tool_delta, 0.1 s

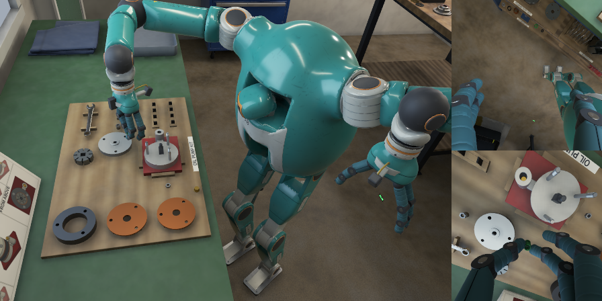R -232 701 782, 0 100 -2, 67 -2 -74, 14, tips 0 -10 146, 12 32 147, -12 10 147. L 341 558 450, 0 100 -1, -66 0 75, 126, tips 0 75 145, 12 -74 147, -12 -74 147. Base. Camera 822, 5 69 72, 100 -7 0

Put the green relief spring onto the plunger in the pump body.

R553501495500501500486t500505498i500500500m500492497 L500500499500500500500 B500500500
